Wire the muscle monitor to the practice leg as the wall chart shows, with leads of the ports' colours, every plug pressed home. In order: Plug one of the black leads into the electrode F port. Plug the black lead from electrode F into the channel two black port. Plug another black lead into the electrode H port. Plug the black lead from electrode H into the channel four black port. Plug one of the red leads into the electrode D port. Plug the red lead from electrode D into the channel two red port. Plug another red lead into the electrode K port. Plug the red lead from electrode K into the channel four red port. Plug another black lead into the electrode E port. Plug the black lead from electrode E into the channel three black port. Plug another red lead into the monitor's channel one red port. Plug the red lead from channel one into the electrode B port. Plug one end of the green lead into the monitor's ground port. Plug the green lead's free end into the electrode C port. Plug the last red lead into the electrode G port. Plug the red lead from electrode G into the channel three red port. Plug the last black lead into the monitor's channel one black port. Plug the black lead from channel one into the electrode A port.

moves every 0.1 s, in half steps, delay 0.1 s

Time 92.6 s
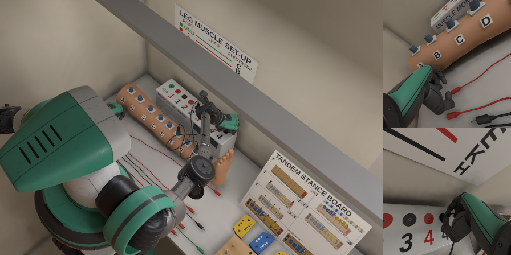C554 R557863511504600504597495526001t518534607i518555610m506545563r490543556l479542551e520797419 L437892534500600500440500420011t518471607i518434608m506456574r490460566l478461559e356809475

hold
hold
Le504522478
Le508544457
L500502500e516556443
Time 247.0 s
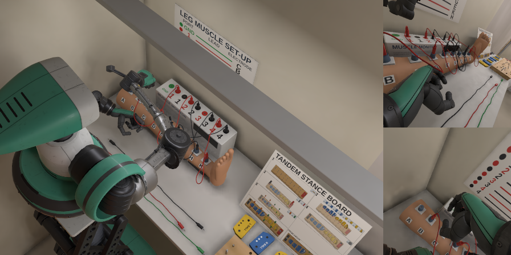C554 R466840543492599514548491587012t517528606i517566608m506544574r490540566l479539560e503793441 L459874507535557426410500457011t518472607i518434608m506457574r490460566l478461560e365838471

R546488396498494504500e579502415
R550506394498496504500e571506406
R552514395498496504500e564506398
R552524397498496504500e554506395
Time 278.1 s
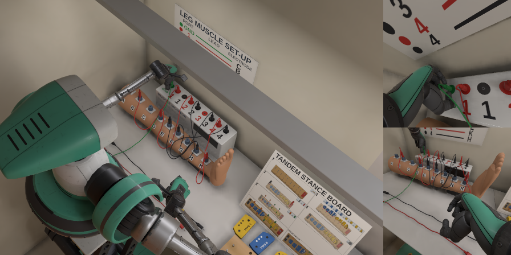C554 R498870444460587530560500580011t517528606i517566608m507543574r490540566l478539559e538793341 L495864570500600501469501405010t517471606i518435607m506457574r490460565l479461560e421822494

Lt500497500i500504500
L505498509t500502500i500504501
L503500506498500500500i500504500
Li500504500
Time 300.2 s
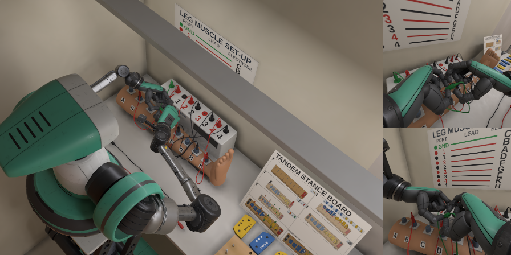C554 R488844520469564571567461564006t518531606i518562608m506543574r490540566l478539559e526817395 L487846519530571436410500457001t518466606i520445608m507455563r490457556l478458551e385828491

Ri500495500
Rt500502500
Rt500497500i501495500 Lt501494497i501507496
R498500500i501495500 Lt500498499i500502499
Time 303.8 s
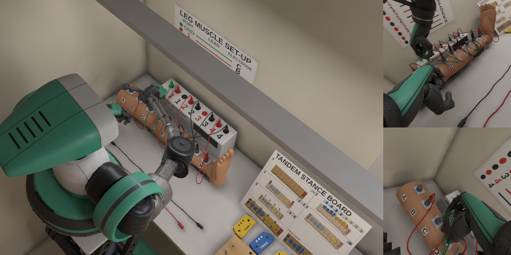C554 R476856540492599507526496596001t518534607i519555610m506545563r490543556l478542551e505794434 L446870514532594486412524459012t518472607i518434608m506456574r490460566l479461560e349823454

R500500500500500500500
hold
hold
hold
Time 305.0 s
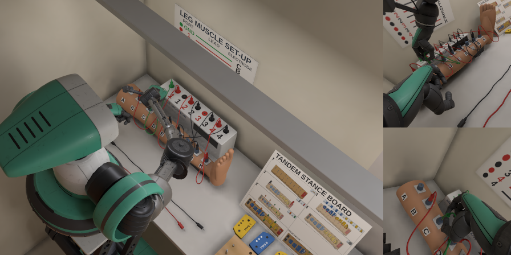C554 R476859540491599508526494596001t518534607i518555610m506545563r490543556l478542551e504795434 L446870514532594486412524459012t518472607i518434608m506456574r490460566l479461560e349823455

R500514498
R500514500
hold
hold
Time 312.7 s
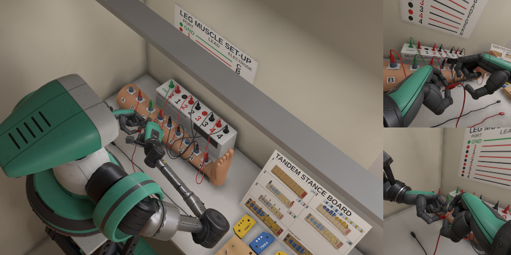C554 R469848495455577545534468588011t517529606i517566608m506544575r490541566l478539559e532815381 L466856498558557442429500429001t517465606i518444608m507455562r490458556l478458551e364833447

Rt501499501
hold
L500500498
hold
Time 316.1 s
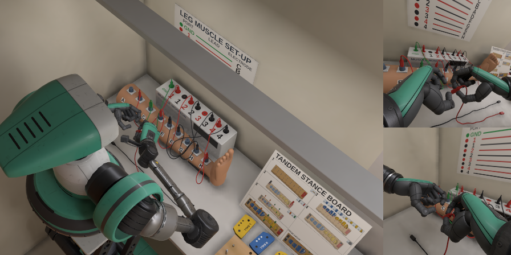C554 R466855499457576549541469586001t518534607i519555609m507544567r490540559l479539553e524822384 L461852502558557442429500429012t517472607i517434607m507456573r490459563l479461557e362832450

R514490503496500496500t502518489i504481486l500501499 L504494502504504498500r500500502l500500502
R532484505491500489500t502521487i505478484m500501498r500501499l500501499e530466517 L512490503510510499500
R558476506486498483500t502522486i505478483e550440525 L526486501516516498500r500501501
R582472506480496476500r500501499l500501499 L538484498520520496500r500501501
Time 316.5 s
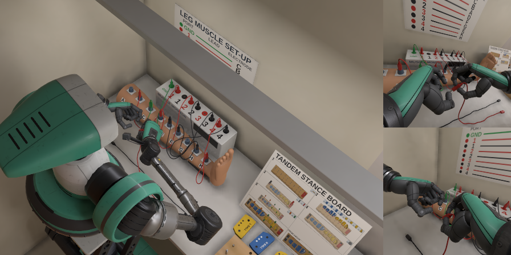C554 R470853500461580546540470587001t518533607i519555609m507545564r490542557l478541552e527819386 L463851503556560442426503432012t517472607i517434607m507456574r490459565l478461559e362833451

R598474504475496471500i505478483m500500499r499501499 L549484493525524494500
R602480502473496471500 L551486489527526495500
R604490500473498469500 L552490487527524495500
R604498500473496469500 L545492488523522494500
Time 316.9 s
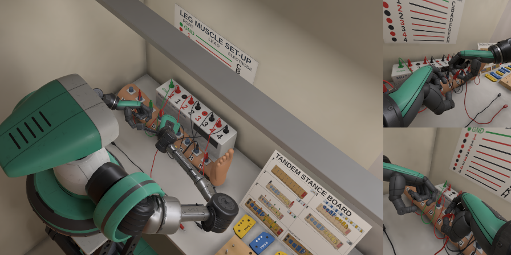C554 R491849500477593530533478592001t518534607i519555610m507545563r490543556l478542551e538804390 L472848501548568444416517448012t517472607i517434607m507456574r490460566l478461559e367834459

R602510500473496469500 L533494491517516496500
R594522501475496471500 L519496494510510497500
R574536503478498476500e502474522 L508498497
R550540505484498482500e498488522 Le506502497
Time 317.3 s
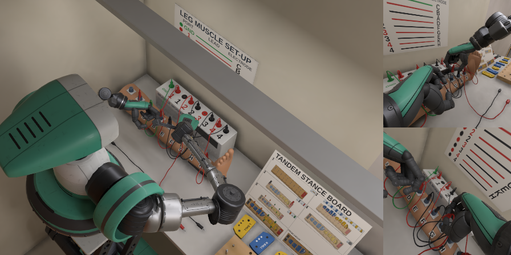C554 R512852499496599512527489596001t518534607i519555610m507545563r489543556l478542551e542793392 L478847499545572447412524459012t517472607i517434607m507456574r490460566l478461559e371835465

R526532503491500489500e494498516
R510522501
R502508500500500498500
L500500500
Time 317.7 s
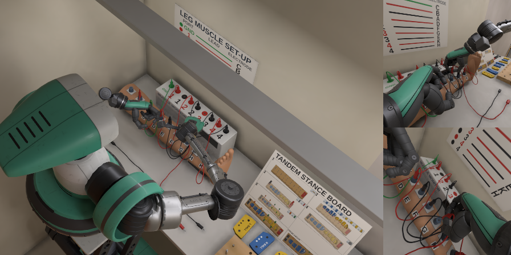C554 R517858499503600506526493596001t518534607i519555610m507545563r489543556l478542551e542792395 L478847499545572447412524459012t517472607i517434607m507456574r490460566l478461559e372835464

hold
hold
R496506500t503524484i506476481
R494514497500500502500t503525483i506475480
R496514498i506475479
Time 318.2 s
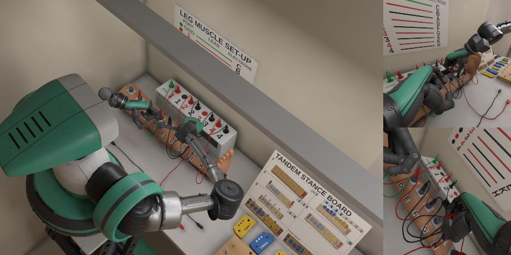C554 R516859499503600507526493596001t518534607i519555610m507545563r489543556l478542551e541792395 L478847500545572447412524459012t517472607i517434607m507456574r490460566l478461559e372835464

R502508500t503526482
R504506502
R502506502
R500508500
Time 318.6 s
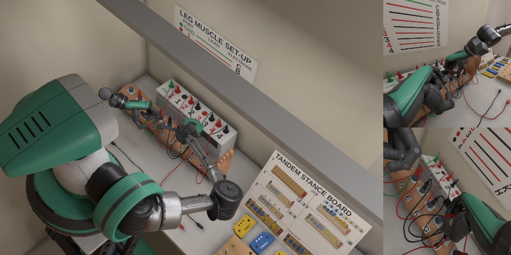C554 R517861499502600506526493596001t518534608i519555610m507545563r489543556l478542551e541793395 L478847500545572447412524459012t517472607i517434607m507456574r490460566l478461559e372835464

R498510500
R498512498
R500514498
R500512498
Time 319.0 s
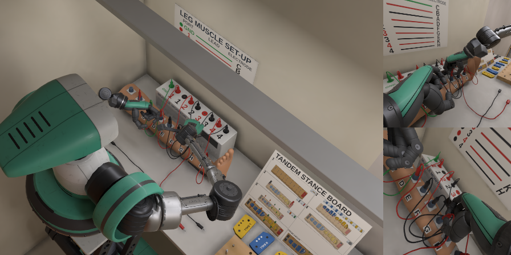C554 R516862499502600507526493596001t518534607i519555610m507545563r489543556l478542551e541794396 L478847499545572447412524459012t517472607i517434607m507456574r490460566l478461559e372835464

hold
hold
R500514498
R500524500
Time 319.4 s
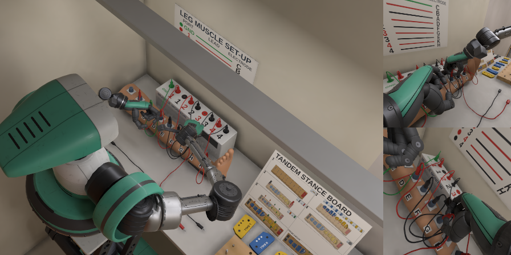C554 R517863500502600507526493596001t518534607i519555610m507545563r489543556l478542551e540795396 L478847499545572447412524459012t517472607i517434607m507456574r490460566l478461559e372835464

R498530500
R500536498
hold
hold
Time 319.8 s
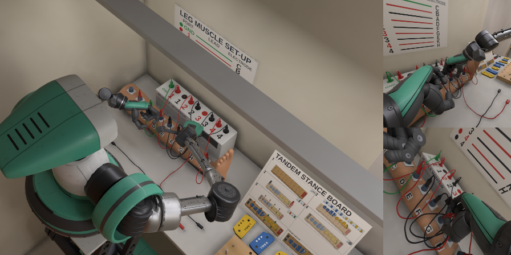C554 R516865500502600508526492596001t517534606i519555610m507545563r489543556l478542551e540796396 L478847499545572447412524459012t517472607i517434607m507456574r490460566l478461559e372835464

R502518500
R502512500
R500510500
hold
hold
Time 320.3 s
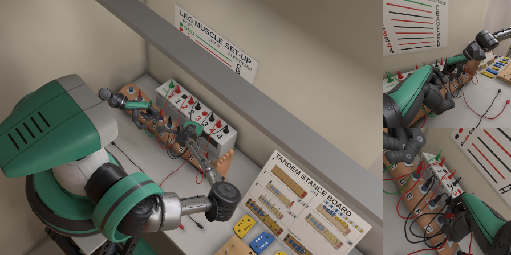C554 R516865500502600507526493596001t517534607i519555610m507545563r489543556l478542551e540796396 L478847499545572447412524459012t517472607i517434607m507456574r490460566l478461559e372835464

R500508500t504525484i506475480
Rt503518489i504482486m500499503r500500502l500499501
Rt502506497i501497494m500499506r501498506l500499503
R502506500t501496500i499509497m500498508l501497506
R500496500t501493501i499511498m500499508r500498507l501498507
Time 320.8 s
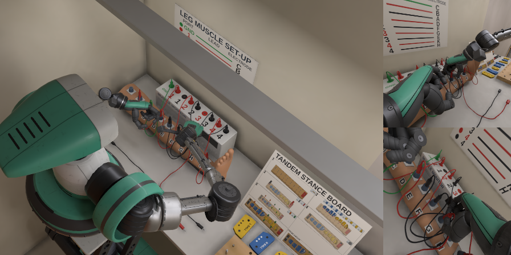C554 R516865499502600507526493596001t517534606i519557608m507544567r490541560l478540553e540796396 L478847499545572447412524459012t517472607i517434607m507456574r490460566l478461559e372835464

R500480500t500492502i498511500m499500505
R498456496500502502500t500496500i499504501m499501503r500500502e513476493
R495440485502504504500t500500499i500500501r500500501e517470486
R493438467503508508500
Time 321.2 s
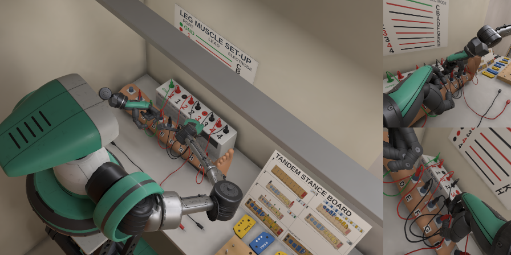C554 R516860499501600507527493596013t517527607i517567608m506543574r490540565l479539559e541794395 L478847500545572447412524459012t517472607i517434607m507456574r490460566l478461559e372835464

R487448445505512515500r500500501
R483464422504516518500
R479480408502516518500
R477492403503514514500e510496415
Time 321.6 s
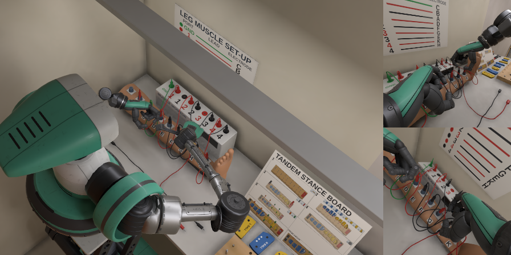C554 R513850487492599511536493593012t518528606i518566608m506543574r490540566l479539559e545791385 L478847500545572447412524459012t517472607i517434607m507456574r490460566l478461559e372835464

R479496410501510510500
R482500432
R488502457500502504500
R494502479
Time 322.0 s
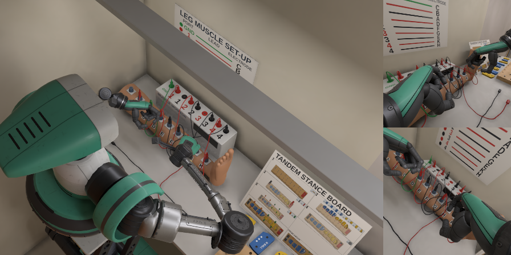C554 R509849471487598513542494591012t518528606i518566608m506543574r490540566l479539559e546790369 L478847499545572447412524459012t517472607i517434607m507456574r490460566l478461559e372835464

hold
hold
hold
R512504501
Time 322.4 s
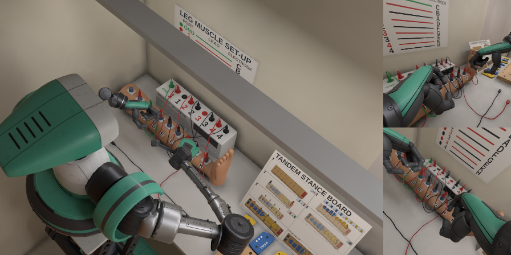C554 R508850469487598513542494590012t518528606i518566608m506543574r490540566l479539559e546790366 L478847500545572447412524459012t517472607i517434607m507456574r490460566l478461559e372835464

R526512501
R540526484498502500500
R544540462498504500500
R535550433498508498500
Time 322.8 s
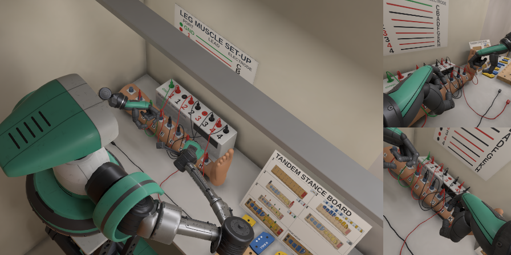C554 R514853467487598512543495590012t518528606i518566608m506543574r490540566l479539559e546790364 L478847500545572447412524459012t517472607i517434607m507456574r490460566l478461559e372835464

R519556411496510498500
R506556400496512496500
R498556397494514495500
R494558399492518495500
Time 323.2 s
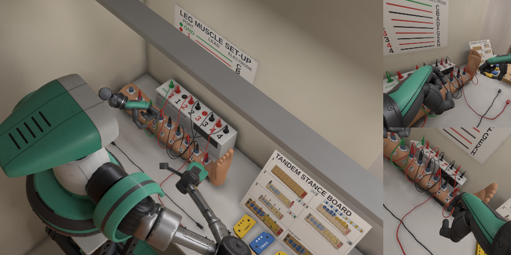C554 R518864449490599511549496587012t518528606i518566608m506543574r490540566l479539559e543790350 L478847499545572447412524459012t517472607i517434607m507456574r490460566l478461559e372835464

R494560401492520495500e481494450
R491562405490524495500
R491564409491526493500
R490570417489528493500
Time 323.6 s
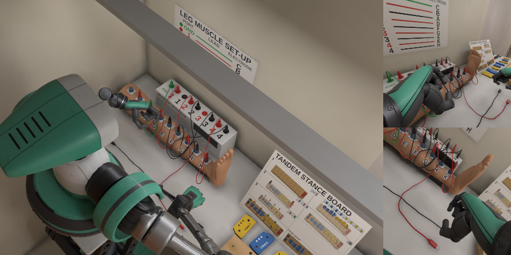C554 R516877429494600506562499579012t518528606i518566608m506543574r490540566l479539559e538789339 L478847499545572447412524459012t517472607i517434607m507456574r490460566l478461559e372835464

R491572427489528493500
R491560449490522495500
R495542471494514495500
R499520488496508498500
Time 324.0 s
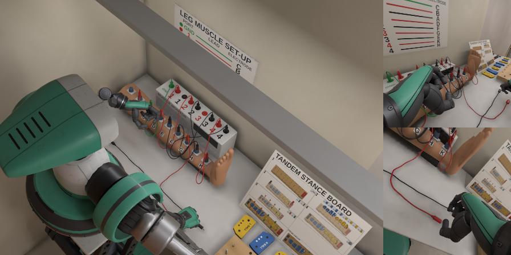C554 R515890416499600500574500567012t518528606i518566608m506543574r490540566l479539559e535795338 L478847499545572447412524459012t517472607i517434607m507456574r490460566l478461559e372835464

hold
R500500500
hold
hold
R500506500
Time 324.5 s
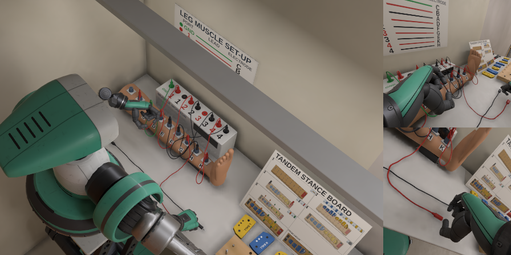C554 R515892415500600499576501565012t518528606i518566608m506543574r490540566l479539559e535796338 L478847499545572447412524459012t517472607i517434607m507456574r490460566l478461559e372835464

R498514500
R496524500502500500500
R494530499
R496530500
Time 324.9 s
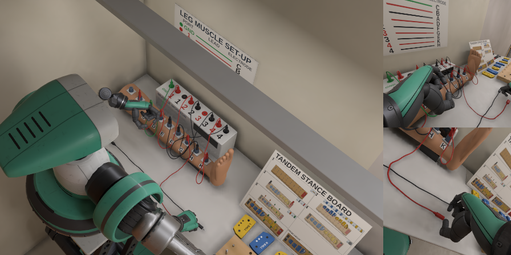C554 R514894415500600500576500565012t518528606i518566608m506543574r490540566l479539559e535798339 L478847500545572447412524459012t517472607i517434607m507456574r490460566l478461559e372835464

R498524500t500502500i500497500e501512514
R500514500t500504500i500495500
R500508500i501495500
Rt500503500i501494499
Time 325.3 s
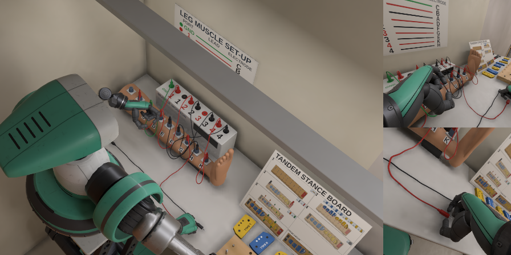C554 R514900415500600500576500565009t518530606i518564608m506543574r490540566l479539559e535801342 L478847499545572447412524459012t517472607i517434607m507456574r490460566l478461559e372835464

Rt500502500i501494499
Rt500502500i500495500
Rt500502500i500495500
Rt500499499i500499499
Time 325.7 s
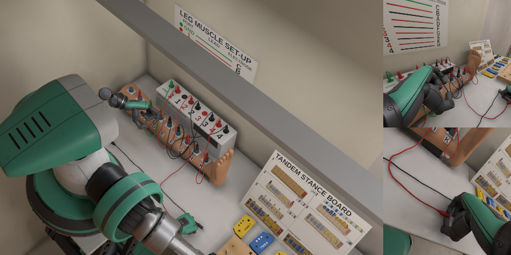C554 R514900415500600500576500565003t518533606i519558608m506543574r490540566l479539559e534801342 L478847499545572447412524459012t517472607i517434607m507456574r490460566l478461559e372835464

Rt501502498i501497497m500500498r500500498l500501499
R500498500t501505497i501495496m500500497r500500497l501500497
R500492500i501496498r500500497l501501497
R502480502t500505498i501495498m500500497r500500497
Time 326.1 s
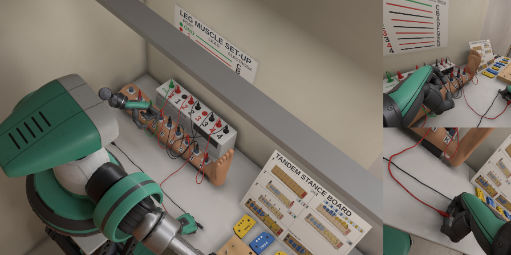C554 R514900415500600500576500565001t518534605i519557607m506544572r490540564l479539558e534801342 L478847500545572447412524459012t517472607i517434607m507456574r490460566l478461559e372835464

R501470506504500502500i501494498m500500497r500500497l501500498
R500452520509498507500m500500497r500500497l500500498
R500436538513498513500t500505498i501494497m501500497r500500497l500500498
R500426558518498518500i501494497m501500497r500500497l500500498
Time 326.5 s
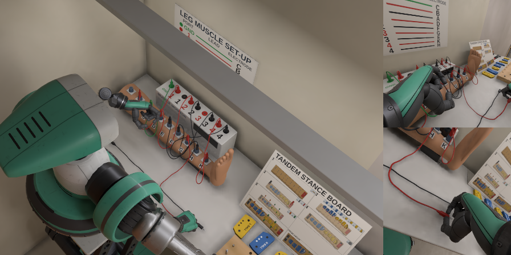C554 R514894416498600503576500565000t518534606i519556608m506544568r490540561l479540555e535798339 L478847499545572447412524459012t517472607i517434607m507456574r490460566l478461559e372835464

R499426574522498520500
R498430584522496522500m500500497r500501498l500501498
R497436590522496522500 L502500502
R499440594524496520500e517496530 L511498509
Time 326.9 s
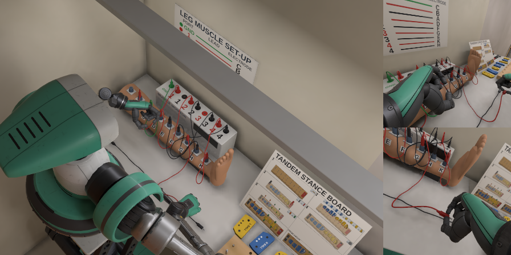C554 R513879431484597516574501567000t518534606i519556608m507544565r490540558l479540553e537793339 L478847499545572447412524459012t517472607i517434607m507456574r490460566l478461559e372835464

R499444594524498520500m500501499r499501499l500501499 L525498516500502496500
R499448596524498522500 L548496521501502492500
R494452600524496522500 L571494517501502490500
R496454600524496522500r500502499 L581492490501502488500
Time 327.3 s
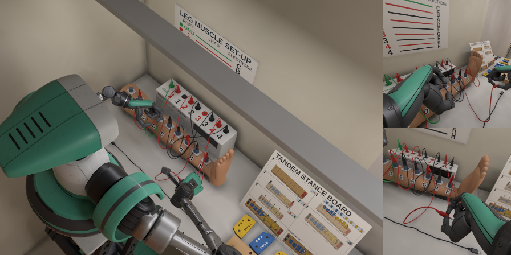C554 R512867451470590531573501568001t518534606i519556608m507544563r490541557l478541551e540793346 L483847502546571447412527460012t517472607i517434607m507456574r490460566l478461559e376836467

R494458600522498520500 L580496460503502488500
R493464598522498520500 L569506434501500488500
R487474591520498520500e502522559 L553514429501500488500
R489484569517498516500e500518546 L536518441501500490500
